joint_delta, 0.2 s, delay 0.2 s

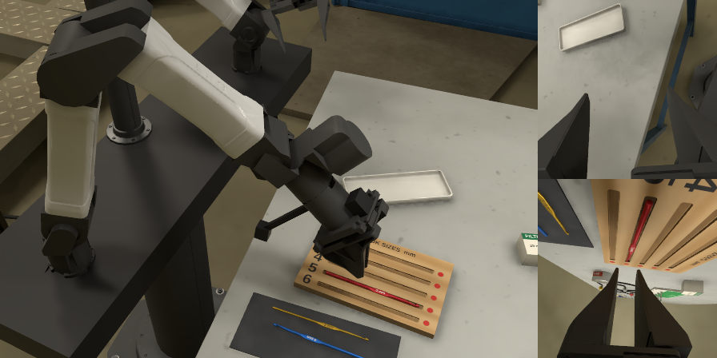R joints 28 15 121 0 110 16, 468 -139 58, 73 0 -68, -4 100 -5, 17. L joints -9 -57 142 65 60 111, 229 205 196, 50 -43 -75, -84 -45 -30, 75. Camera 563 -657 738, -30 65 -70, 90 43 0

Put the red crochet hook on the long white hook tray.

R497542512447492526500
